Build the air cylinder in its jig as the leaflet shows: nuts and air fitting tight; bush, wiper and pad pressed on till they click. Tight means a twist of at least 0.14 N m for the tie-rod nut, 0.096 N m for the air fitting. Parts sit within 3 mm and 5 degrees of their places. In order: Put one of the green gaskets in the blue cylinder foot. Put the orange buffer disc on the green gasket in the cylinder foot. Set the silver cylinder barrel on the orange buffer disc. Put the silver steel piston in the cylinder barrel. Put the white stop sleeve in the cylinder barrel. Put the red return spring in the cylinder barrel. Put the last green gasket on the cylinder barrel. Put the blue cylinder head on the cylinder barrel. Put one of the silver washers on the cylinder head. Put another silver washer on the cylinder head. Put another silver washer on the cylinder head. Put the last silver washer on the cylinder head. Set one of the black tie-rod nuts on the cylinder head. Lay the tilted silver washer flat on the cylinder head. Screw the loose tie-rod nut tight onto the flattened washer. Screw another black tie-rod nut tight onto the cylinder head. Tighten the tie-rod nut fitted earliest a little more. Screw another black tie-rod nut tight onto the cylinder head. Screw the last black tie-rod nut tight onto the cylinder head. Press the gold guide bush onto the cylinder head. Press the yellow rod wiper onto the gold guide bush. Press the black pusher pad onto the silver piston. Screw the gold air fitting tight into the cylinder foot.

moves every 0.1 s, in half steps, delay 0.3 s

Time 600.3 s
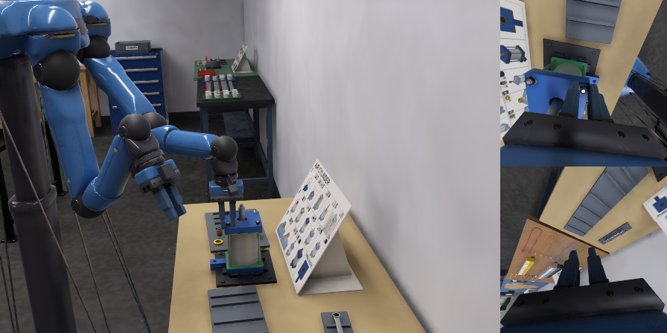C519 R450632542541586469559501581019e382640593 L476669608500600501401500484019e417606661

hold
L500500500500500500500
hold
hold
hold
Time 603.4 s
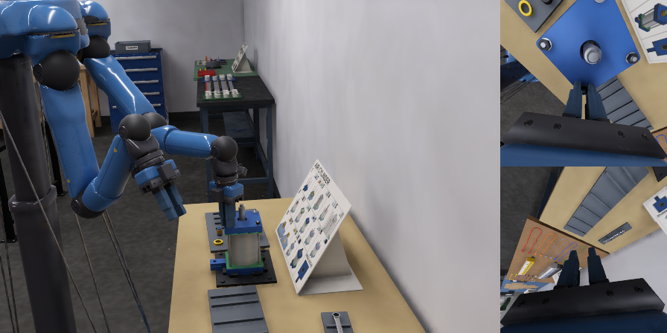C519 R450632542541586469559501581019e382640593 L476669608500600500558500419012e417606662

L501500502500600500514
L501500502500562500507
hold
hold
L501500502500500500500
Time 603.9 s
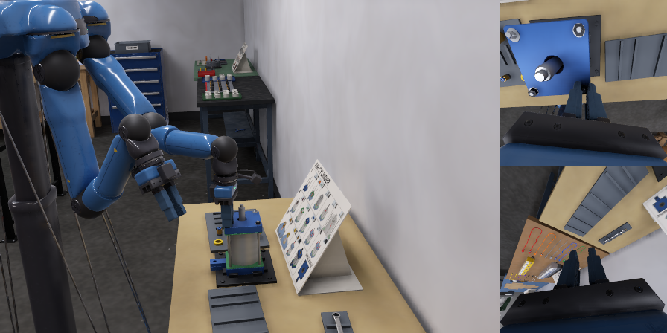C519 R450632542541586469559501581019e382640593 L476669608500600500469500405012e417606662

hold
L499498498500492500500
L497498499500454500500
L497498499500412500500
L500500500500394500500
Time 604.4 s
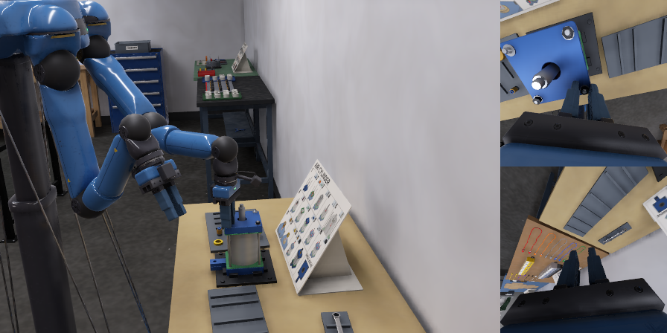C519 R450632542541586469559501581019e382640593 L476669608500600500466500406019e417606662

L500500500500390500500
L500500500500390500500
L500500500500392500500
L500500500500390500500
L500498500500390500500
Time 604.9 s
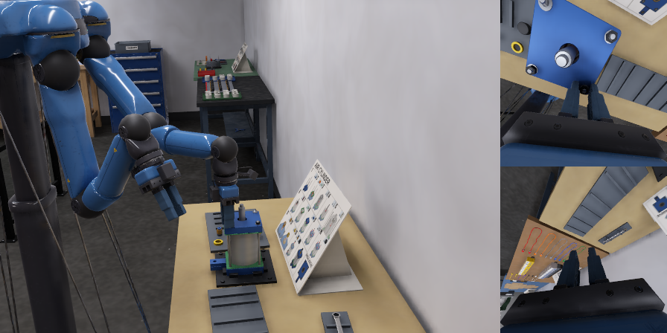C519 R450632542541586469559501581019e382640593 L476669608500600500550500413019e417607662

L498498501500390500500
L498500501500390500500
L500500500500390500500
L500500500500390500500
L500500500500392500500
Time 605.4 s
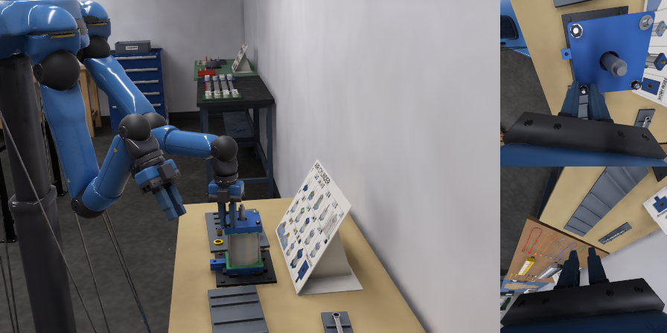C519 R450632542541586469559501581019e382640593 L476669608500600500600500500019e417607662

L500500500501392502500
L500498500500390500500
L500498500500390500500
L498500501500390500500
L500500500500390500500
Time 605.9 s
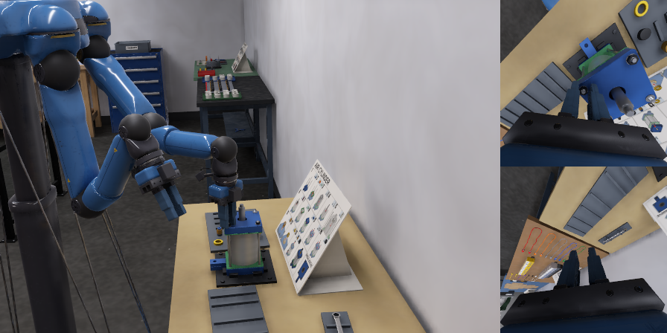C519 R450632542541586469559501581019e382640593 L476669608500600500559500580019e417606662

L500500500500392500500
L500498500500398500500
L500498500500436500500
hold
hold
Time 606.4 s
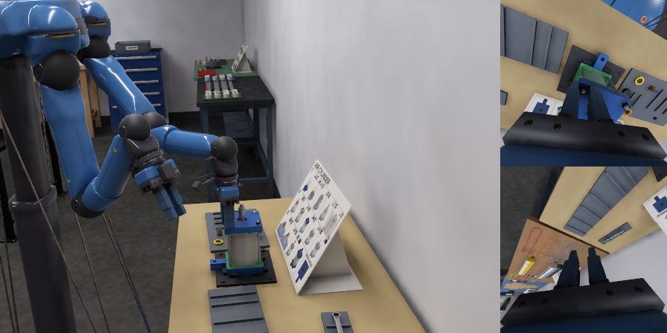C519 R450632542541586469559501581019e382640593 L476669608500600500460499592019e417606661

L498500501499500498500
hold
hold
L502498499
hold
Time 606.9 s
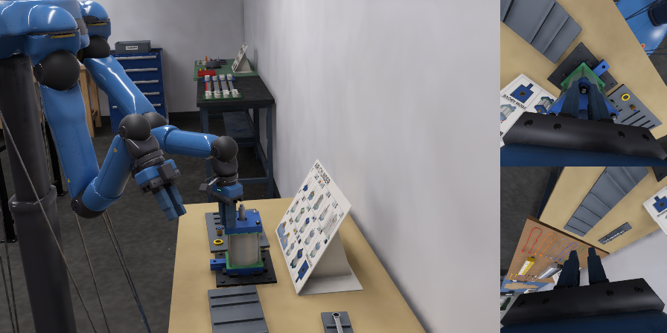C519 R450632542541586469559501581019e382640593 L476669608500600500436500577019e417607662

hold
L500498500
hold
hold
L498500501500500500481
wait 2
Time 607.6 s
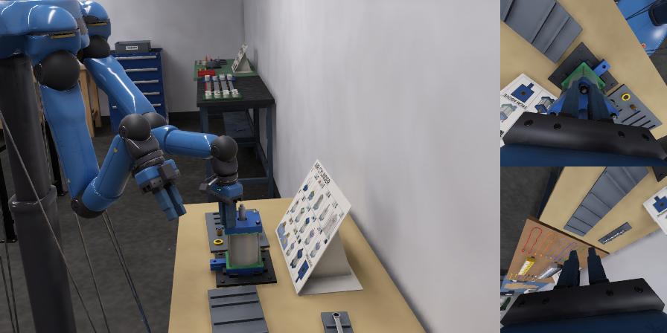C519 R450632542541586469559501581019e382640593 L476669608500600500436500577019e417606662

hold
hold
hold
L500498500500506500500
L500498500500540500500
L500498500500576500500
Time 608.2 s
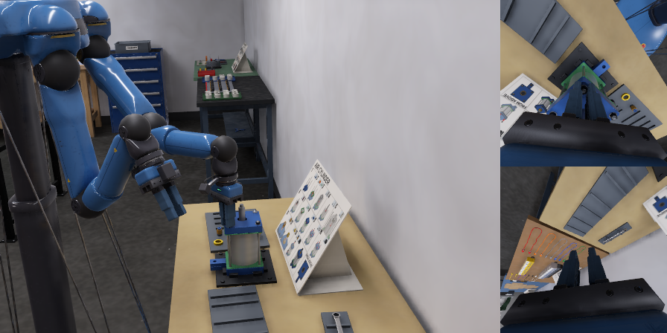C519 R450632542541586469559501581019e382640593 L476669608500600500436500577012e417607662

L500498500500590500500
L500498500500586500500
L500498500500554500500
hold
hold
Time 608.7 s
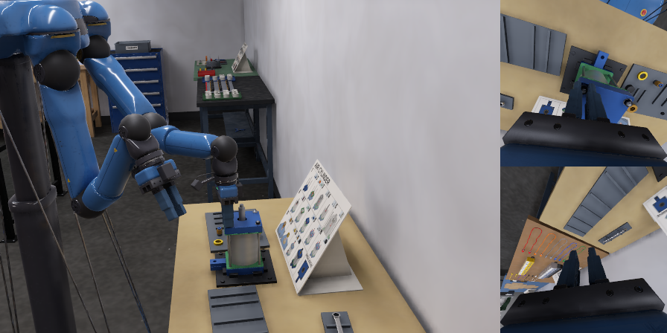C519 R450632542541586469559501581019e382640593 L476669608500600500494500600012e417607662

L500498500500500500500
hold
L500498500500506500500
L500498500500540500500
L500498500500578500500
L500498500500594500500
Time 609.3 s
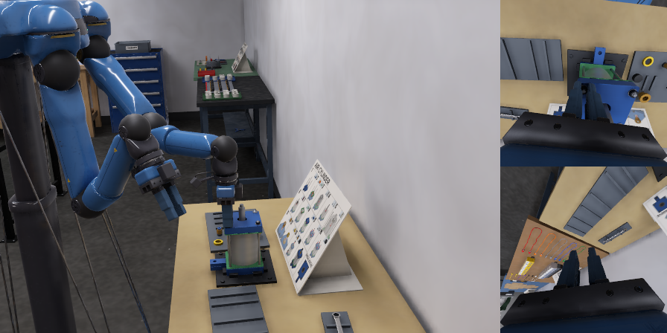C519 R450632542541586469559501581019e382640593 L476669608500600500504500600012e417607662

L500498500500588500500
L500498500500554500500
L500498500500520500500
hold
hold
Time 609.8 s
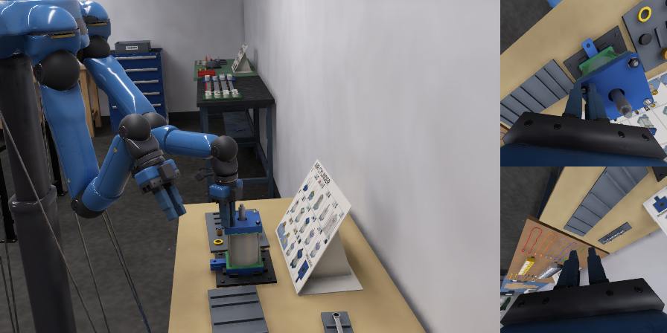C519 R450632542541586469559501581019e382640593 L476669608500600500565500576012e417606662

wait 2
L500498500500528500500
L500498500500554500500
L500498500500564500500
L500498500500562500500
L500498500500540500500
